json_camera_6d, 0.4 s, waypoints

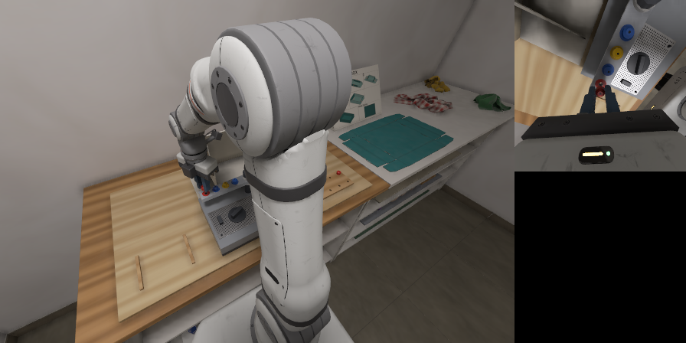R -170 46 655, -1 72 70, 86 36 -36, 17. Base. Camera 660, 0 -73 -69
{"arm": {"position": [-0.170, 0.046, 0.655], "rotation": [0.509, -0.596, 0.621, 0.860, 0.358, -0.363], "gripper": 0.017}, "base": [0.000, 0.000, 0.000]}

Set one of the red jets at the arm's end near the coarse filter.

{"arm": {"position": [-0.168, 0.061, 0.670], "rotation": [0.510, -0.597, 0.620, 0.860, 0.356, -0.365], "gripper": 0.008}, "base": [0.000, 0.000, 0.000]}
